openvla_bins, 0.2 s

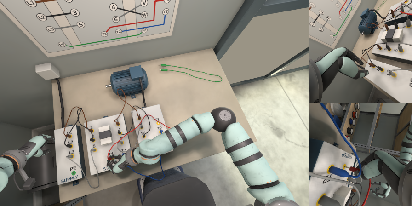R -186 237 628, -73 -12 68, -48 79 -38, 1, tips 13 30 104, 14 49 106, 6 38 52. L -391 160 559, -6 33 94, -23 92 -33, 10, tips 13 -23 104, 13 -55 106, 6 -37 62. Base. Camera 781, 6 -33 -94

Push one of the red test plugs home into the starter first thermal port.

128 128 127 128 128 128 0 126 120 132 126 135 133 128 128 128 128 128 128 128 128 128 32 128 128 128 128 128 128 128 128 128 128 128 128
